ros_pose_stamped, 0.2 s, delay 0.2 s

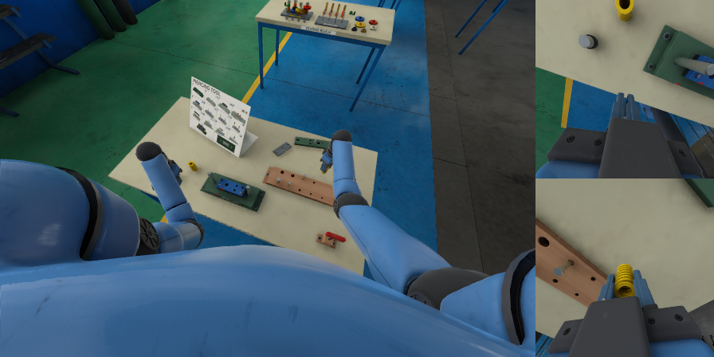R 627 -210 81, 0 0 -100, 70 -71 0, 31. L 396 479 145, 0 0 -100, -2 -100 0, 5. Base. Camera 95 10 875, 46 8 -88, 16 -99 0
right_pose: {position: {x: 0.6271, y: -0.2099, z: 0.0809}, orientation: {x: -0.925, y: -0.380, z: 0.000, w: 0.002}}
right_gripper: {position: 0.0313}
left_pose: {position: {x: 0.3958, y: 0.4787, z: 0.1449}, orientation: {x: -1.000, y: 0.008, z: 0.002, w: 0.001}}
left_gripper: {position: 0.0051}
base: {forward: 0.0000, left: 0.0000, turn_left: 0.000}

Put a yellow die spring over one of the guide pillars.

right_pose: {position: {x: 0.5824, y: -0.1268, z: 0.1393}, orientation: {x: -0.910, y: -0.414, z: 0.002, w: 0.001}}
right_gripper: {position: 0.0253}
left_pose: {position: {x: 0.3951, y: 0.4792, z: 0.1449}, orientation: {x: -1.000, y: 0.008, z: 0.001, w: 0.000}}
left_gripper: {position: 0.0075}
base: {forward: -0.0002, left: -0.0001, turn_left: 0.000}
